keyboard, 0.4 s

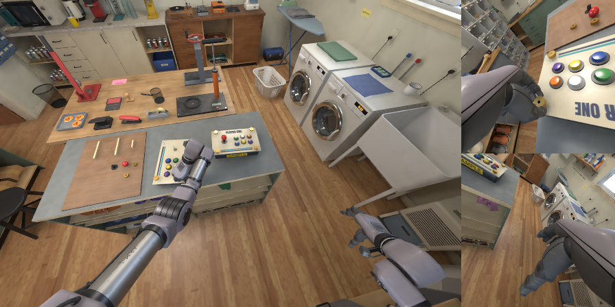R 459 661 81, 0 100 0, 20 0 98, 96, tips 15 -12 123, 26 105 124, 5 106 125, -16 106 122, -40 102 103. L -259 777 355, 0 100 0, 77 0 64, 18, tips 15 -31 124, 22 -64 125, 5 -64 124, -12 -43 56, -28 -40 51. Base. Head 11 57. Camera 855, 0 84 54, 100 0 0

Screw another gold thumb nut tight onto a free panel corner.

L> f3 x15
